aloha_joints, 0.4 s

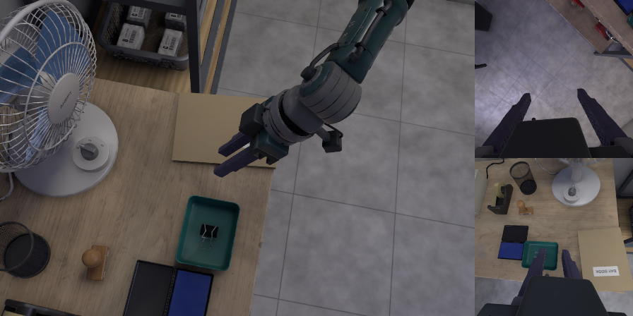R joints 16 5 -27 72 -16 -67 79, 414 -180 214, 46 -25 -85, -70 -69 -17, 27. L joints 46 67 -54 109 73 -90 37, 305 298 376, 0 0 -100, 0 -100 0, 80. Torso joints 909. Camera 582 27 897, -25 -27 -93, -82 57 6
[0.804, 1.162, -0.939, 1.896, 1.277, -1.576, 0.641, 1.00, 0.280, 0.079, -0.466, 1.257, -0.274, -1.165, 1.371, 0.33, 0.909]

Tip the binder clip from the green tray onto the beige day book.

[0.810, 1.163, -0.940, 1.898, 1.281, -1.578, 0.642, 1.00, 0.283, 0.087, -0.477, 1.266, -0.265, -1.174, 1.376, 0.33, 0.865]
